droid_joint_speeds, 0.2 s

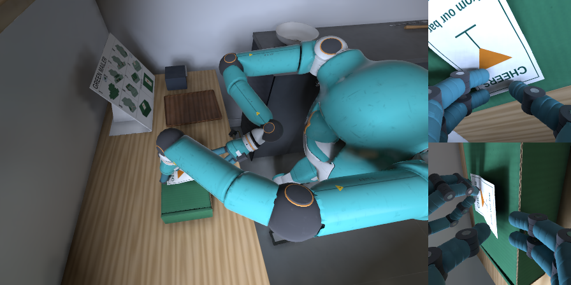R joints 95 38 -85 126 18 -98 -74, 502 -4 910, 84 8 -53, -53 -2 -85, 18, tips 0 -18 145, 12 17 147, -12 17 147. L joints 113 34 -90 62 103 -64 -71, 634 -5 896, 17 -22 -96, 54 84 -10, 19, tips 0 18 144, 12 -18 147, -12 -17 146. Torso joints 430. Base. Camera 532 352 1508, -8 -60 -80, -99 14 0

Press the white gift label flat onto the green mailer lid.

[-0.16, 0.55, -0.42, 0.42, -0.57, 0.97, -0.33, 0.86, 0.000, 0.000, 0.000, 0.000, 0.000, 0.000, 0.000, 0.000, 0.000, 0.00, 0.01, 0.00, 0.00, 0.00, 0.00, -0.01, 0.74, 0.000, -0.008, 0.000, 0.000, 0.000, 0.000, 0.000, 0.000, 0.000, 0.000, 0.000, 0.000, 0.00]
